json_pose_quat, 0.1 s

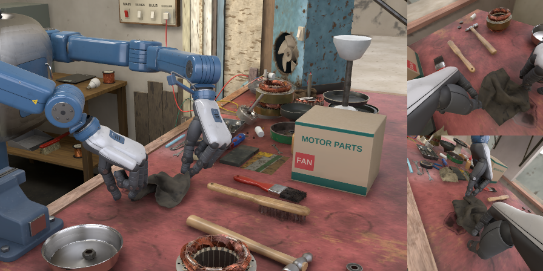R 702 -410 902, -7 9 -99, 92 39 -3, 4, tips 22 48 176, 23 85 178, 9 62 106, -14 57 94, -30 56 84. L 820 -255 916, -44 -12 -89, -84 42 35, 0, tips 23 -61 177, 25 -79 179, 9 -64 89, -15 -61 79, -31 -59 72. Camera 1200 -1400 1452, -27 90 -34, 96 28 0
{"right": {"position": [0.702, -0.410, 0.902], "rotation": [0.055, -0.551, -0.833, -0.015], "gripper": 0.004, "thumb": [0.022, 0.048, 0.176], "index": [0.023, 0.085, 0.178], "middle": [0.009, 0.062, 0.106], "ring": [-0.014, 0.057, 0.094], "little": [-0.030, 0.056, 0.084]}, "left": {"position": [0.820, -0.255, 0.916], "rotation": [0.221, 0.532, -0.814, -0.071], "gripper": 0.000, "thumb": [0.023, -0.061, 0.177], "index": [0.025, -0.079, 0.179], "middle": [0.009, -0.064, 0.089], "ring": [-0.015, -0.061, 0.079], "little": [-0.031, -0.059, 0.072]}}

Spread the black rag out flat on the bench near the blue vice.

{"right": {"position": [0.680, -0.419, 0.898], "rotation": [0.058, -0.584, -0.810, -0.011], "index": [0.022, 0.086, 0.178], "middle": [0.009, 0.062, 0.105], "ring": [-0.014, 0.057, 0.093], "little": [-0.030, 0.055, 0.084]}, "left": {"thumb": [0.024, -0.088, 0.167], "index": [0.028, -0.051, 0.168]}}
